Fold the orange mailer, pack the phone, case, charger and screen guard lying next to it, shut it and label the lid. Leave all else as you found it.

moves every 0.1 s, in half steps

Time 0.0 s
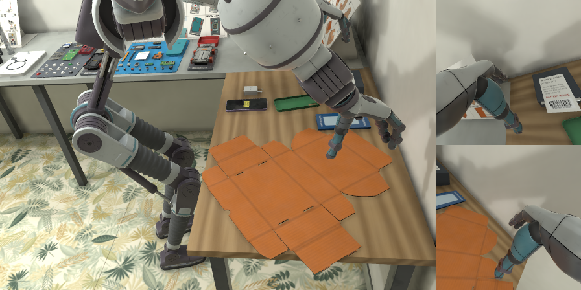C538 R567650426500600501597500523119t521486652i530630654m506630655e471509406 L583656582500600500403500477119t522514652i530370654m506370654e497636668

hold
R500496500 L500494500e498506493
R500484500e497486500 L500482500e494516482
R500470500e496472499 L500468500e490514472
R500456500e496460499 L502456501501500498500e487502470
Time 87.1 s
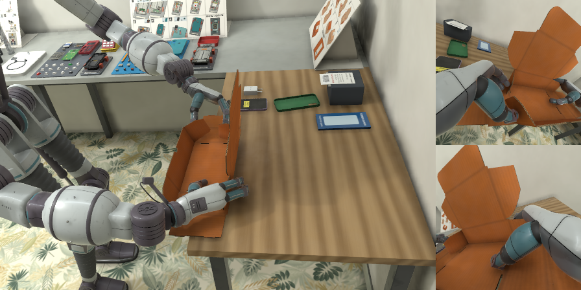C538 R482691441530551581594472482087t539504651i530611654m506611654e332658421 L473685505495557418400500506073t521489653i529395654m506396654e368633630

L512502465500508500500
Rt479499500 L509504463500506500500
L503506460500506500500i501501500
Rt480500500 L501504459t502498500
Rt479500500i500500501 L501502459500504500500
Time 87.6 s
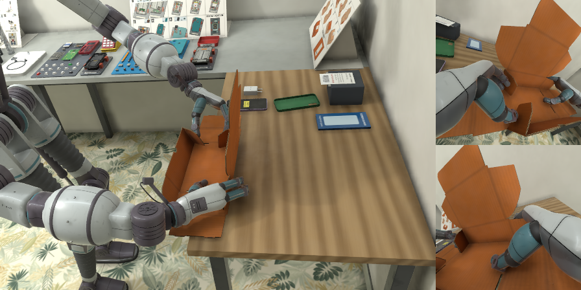C538 R482691441530551581594472482087t539504650i530611654m506611654e332658421 L473685496491557419401500512071t521488653i530396654m506396654e376633626

Rt481501501 L499504459502506501500i500500501
Rt482502501 L500504463
Rt483502501 L501504477
Rt482502501 L502504491499500502500t501501500
Rt481502501
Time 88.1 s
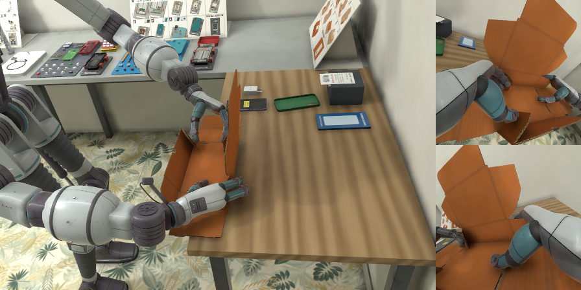C538 R482691441531551580594471482085t540506651i530612655m506611654e332658421 L473685490488557419401500514070t522487653i530397655m506396654e378635621

hold
Rt480502501i500499500 Lt500502501i501499500
Rt479501501
Rt478501501 Le510492506
Rt477500501i500499500 Le522480514
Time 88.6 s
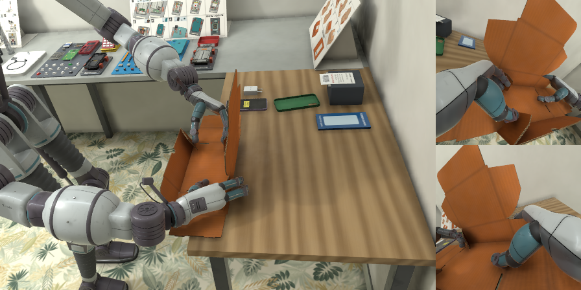C538 R482691441531551581594471482083t540508651i530611655m506611654e332658422 L473685490488557419401500514072t522488654i531396655m506396654e379635622

Rt477500501 Li500498499e531472519
Rt476499501 Lt499501499e532470518
R502524510t475499501 Lt499503499i499496499m500498500e532472518
Rt474498501 L510502528t499508499i499492500m500494500
Rt473498500 L519498567t499512499i499488499m500491500
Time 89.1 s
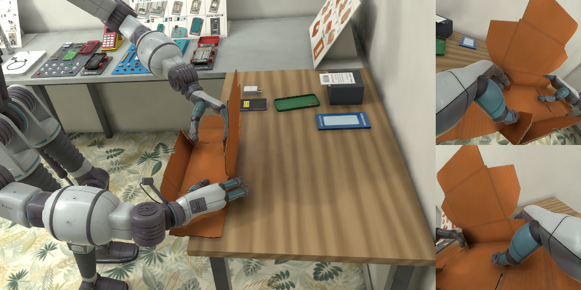C538 R482691441530550581594472482082t539509653i530611655m506611654e332658421 L474685494488557419401500514081t521493653i530391654m506392654e386627627

Rt472496499 L520486596506498500500t500516499i500485499m500489500
Rt471495499 L507478599514494499500t500513499i500486499m500491500e473452564
Rt470495499i499500499 L480468575524490497500t500504500i500496500m500495500e438484550
Rt469495499 L460456552534486495500t500498501i500503501e419512533
Rt468495498 L446458535535478493500e403538511
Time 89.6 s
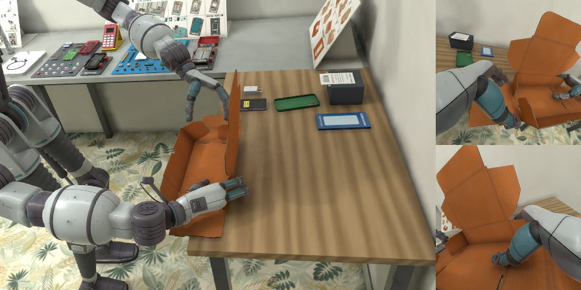C538 R482691441530550581594473482083t538508654i529611654m506611654e332658421 L470677514497571430400501506103t521504653i530380654m506382654e377619641

Rt465494497 L443466530529470494500i500503501e396552495
Rt464493496 L445478521519462493500e389562475
Rt463493496i500500501 L447494515508458491500e379570456
Rt465492497i501500501 L452506506498456490500e367578437
Rt465492496 L453518502492454491500e357580418
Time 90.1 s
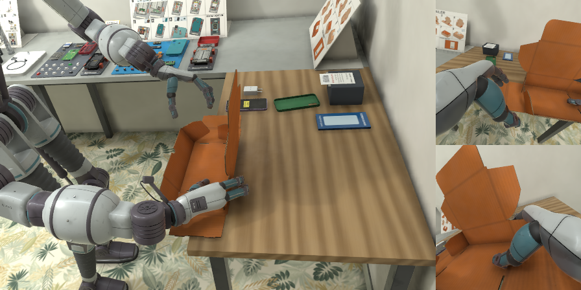C538 R482690442531550581594473481084t536507653i530611655m506611654e332658421 L457674519523577440404508473100t521503653i530382655m506382654e348634634

Rt463492496 L457522497488454490500e351576400
Rt463492495 L459528496484454488500e349568385
Rt462492495 L460532494482456487500e348556370
Rt461492495 L461536493482456487500e348546355
Rt462492495 L466542494481456486500e353532340
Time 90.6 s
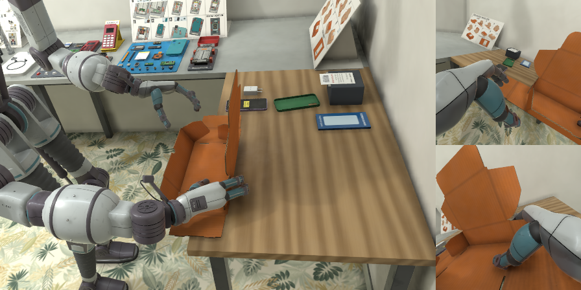C538 R482690442531550581594473481085t534506653i530611655m506611654e332658421 L447680518552564444422510439100t521503653i530382655m506382654e312649607

Rt462493494i500499500 L466562494479458484500e364516337
Rt461493494 L473580495480468483500e400504365
L483600496480482483500e455502429
Rt459496493 L494594498485494487500e492504472
L501556498e502504491
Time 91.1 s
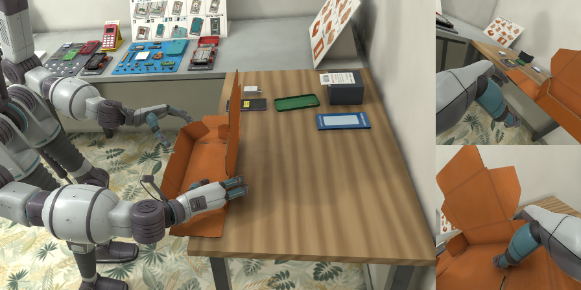C538 R482690442531550581594474480085t533506653i530611655m506611654e332658421 L442699518569547446435508424100t521503653i530382655m506382654e293651583

Le501502493
Rt459497493
Rt460497493
Rt464495494
Rt465495494i499500500
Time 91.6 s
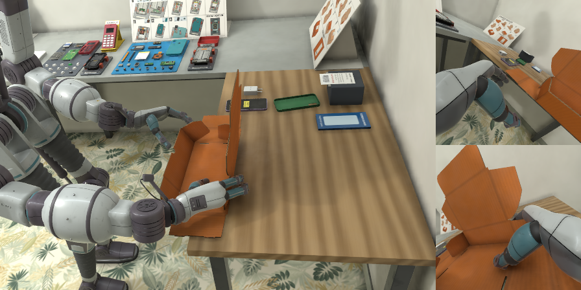C538 R482690442531550581595474480085t533506653i530611655m506611654e332658421 L442699518570547446435508424100t521503653i530382655m506382654e293651583

Rt466495494
Rt467494495 L507502498
Rt467494495
Rt468494496
Rt469494496 L504502498
Rt470493496
Rt472493496 L505502497
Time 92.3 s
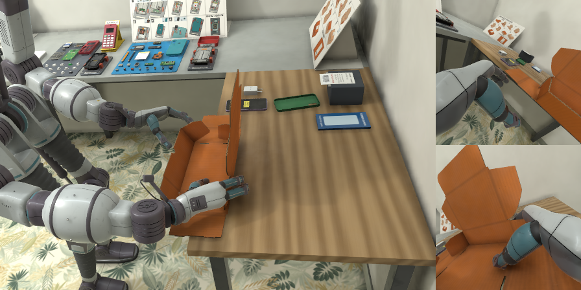C538 R482690442531550581594473481085t535506652i529611655m506611654e332658421 L443699518570547446435508424100t521503653i530382655m506382654e293652582

Rt473492496i501500500 L517516496
Rt473492497 L531532492500500500500
Rt474492497 L548528491e542518486
Rt475491497 L556514490e549518489
Rt477491497 L556494496502500501500e548516499
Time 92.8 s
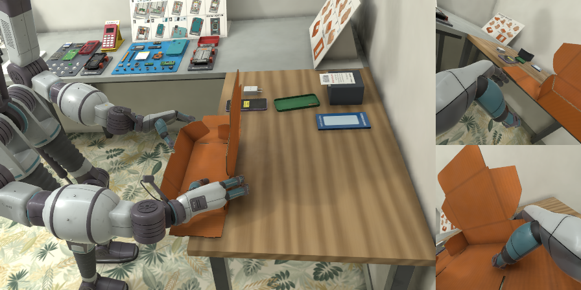C538 R482691442531550581594472481086t537505652i531611655m506611654e332658422 L451703516570546446435509424100t521503653i530382655m506382654e300655580

Rt478490497 L548486499502502504500
Rt479490497i499499500 L530468508505506507500
L516452512508510507500
L504448511515516505500i501500500
L502452504523522501500e539482589
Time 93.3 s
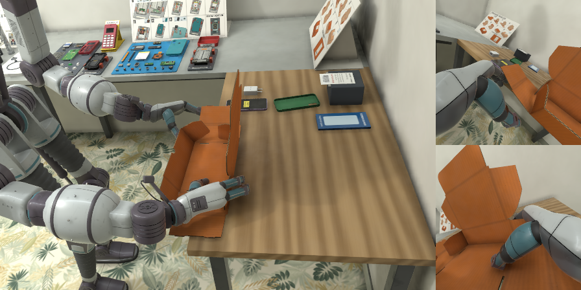C538 R482691442532551580594472481087t539504651i530611654m506611654e332658422 L457694518565552444430510429100t521503653i529382655m506382654e308655589

L501454493528520498500e542484576
Rt477490497 L502456483532516496500
Rt477489497 L496460470535510496500
Rt477490497 L497460463535506496500
Rt478491498 L495466454536500495500e519514472
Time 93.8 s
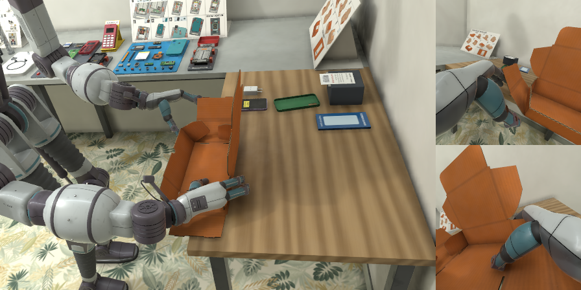C538 R483691442532551580594471481088t539503650i530611654m506611654e332658422 L456683514560565453424530443100t521503653i530382655m506382654e316653599

Rt480489498 L498470451535498493500
L506474450533500492500
L518474452533506492500
L531476461532516491500
L537480466528522492500
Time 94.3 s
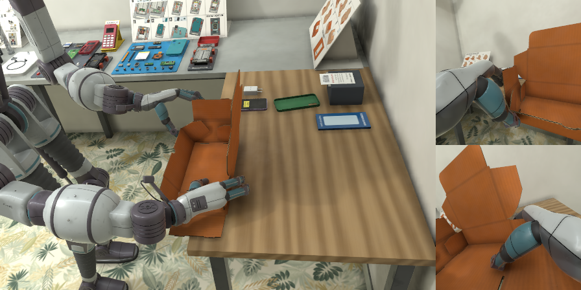C538 R483691442532551580594471481088t540503650i530611655m506611654e332658422 L458676503564571471425551458101t521503653i530382655m506382654e324657590

Rt477489498 L542482470524526494500e575496536
Rt479489498 L541484472521528497500t501499500
Rt478489498i499498500 L529492482513520501500
Rt477489497 L514498493504510501500t502498500
hold
